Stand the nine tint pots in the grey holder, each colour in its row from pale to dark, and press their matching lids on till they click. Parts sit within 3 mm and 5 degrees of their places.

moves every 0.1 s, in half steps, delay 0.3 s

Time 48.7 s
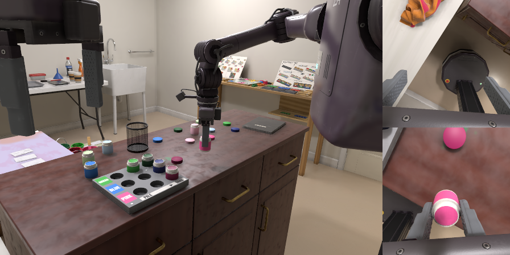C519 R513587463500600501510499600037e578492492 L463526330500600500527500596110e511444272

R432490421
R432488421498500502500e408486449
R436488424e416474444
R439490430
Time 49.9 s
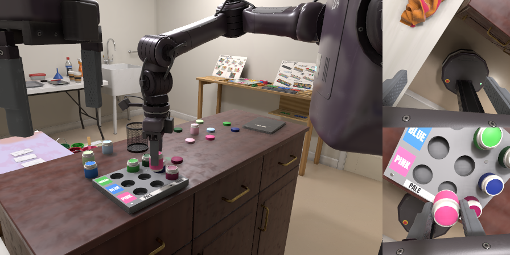C519 R479585425500600500510500599037e533489469 L463526329500600500527500596110e512445272

hold
R502500502
hold
hold
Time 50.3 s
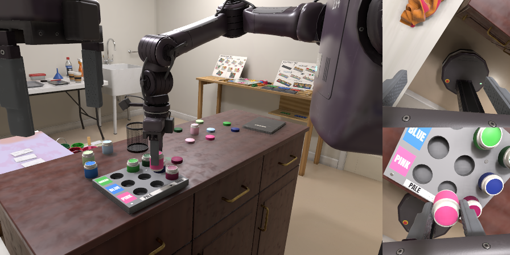C519 R479585425500600500510500599037e533489469 L463526329500600500527500596110e512445272

R504498501
hold
R504508501
R504528501
R504542501
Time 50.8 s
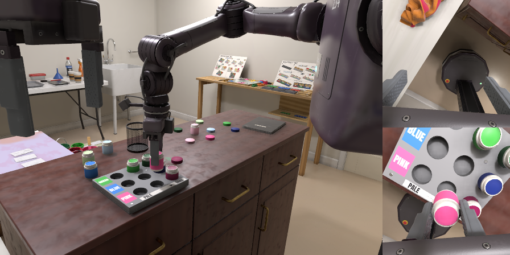C519 R479585425500600500510500600037e533489470 L463526329500600500527500596110e512445272

R502546500
R502538500e490514490
R504528501
R502518500
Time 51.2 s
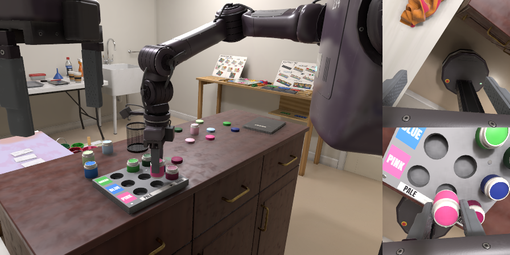C519 R480591426500600500510500599037e532492469 L463526329500600500527500596110e512445272

R504516499
R504514499
R502514500
R502508500
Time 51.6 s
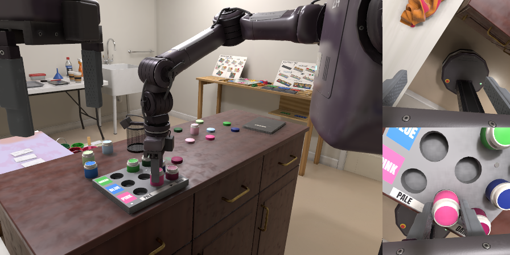C519 R479598426500600500510500599037e531495468 L463526329500600500527500596110e512445272

R502502500
hold
hold
R502498500500500500510
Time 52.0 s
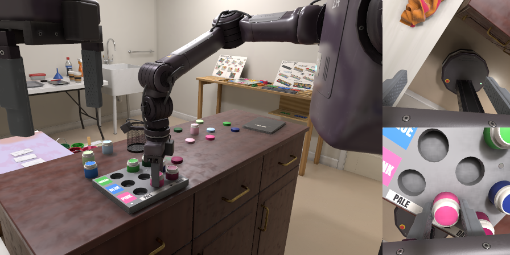C519 R480601426500600500510500600037e531497467 L463526329500600500527500596110e512445272

hold
hold
hold
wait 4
R502476500
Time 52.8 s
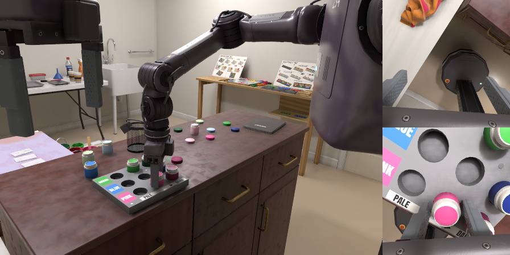C519 R480601426500600500510500600047e530497467 L463526329500600500527500596110e512445272

R502452500
R504446501
R504454499
R502472500
hold
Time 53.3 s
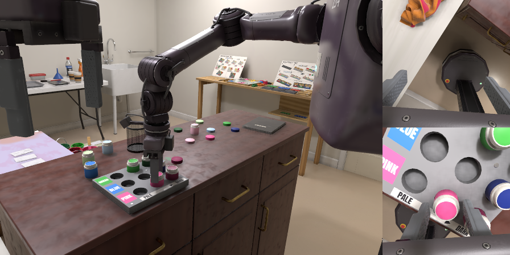C519 R479596426500600500510500600047e531494468 L463526329500600500527500596110e512445272

R502498500
hold
B500499501
B501493508
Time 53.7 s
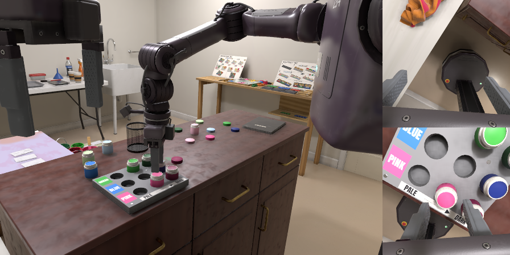C519 R480590426500600500510500599047e532492469 L463526329500600500527500596110e512445272

B504481521
B507468535
B510458546
B512451554
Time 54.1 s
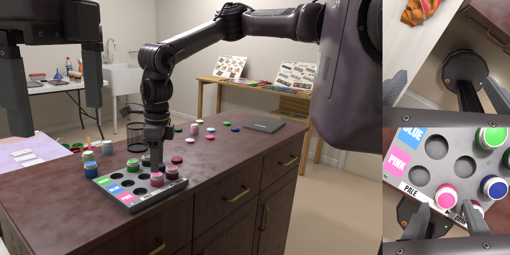C519 R479590425500600500509500600047e531492470 L463526329500600500526500597110e512445273

B513446558
B513446559
B513450556
B511456549
